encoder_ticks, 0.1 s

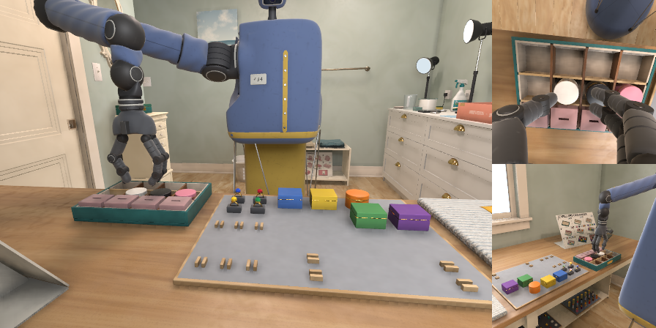R joints 118 55 -125 126 -72 5 65, 605 -334 848, 1 0 -100, -3 100 0, 58, tips 0 -41 176, 15 40 178, -15 40 178. Torso joints 586. Base. Camera 1246 63 1059, -95 -15 -26, -15 99 -2
3392,2675,629,3484,1231,2110,2792,58,0,-41,176,15,40,178,-15,40,178,586,0,0,2048

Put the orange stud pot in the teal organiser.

3387,2620,644,3500,1247,2118,2828,59,0,-41,176,15,40,178,-15,40,178,585,0,0,2048
